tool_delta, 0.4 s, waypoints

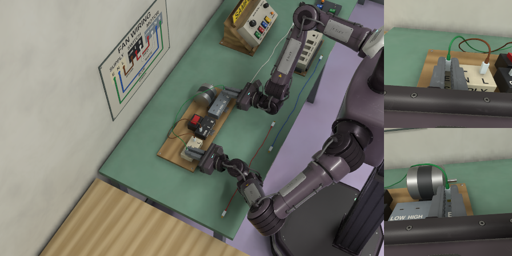R 105 1590 1254, -86 18 47, 48 0 88, 8. L -46 1610 978, -86 17 47, 48 0 88, 8. Base. Camera 1667, -2 83 56, 100 2 0

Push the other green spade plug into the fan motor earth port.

R500500499500500500492 L503500500500500500516 B501500500
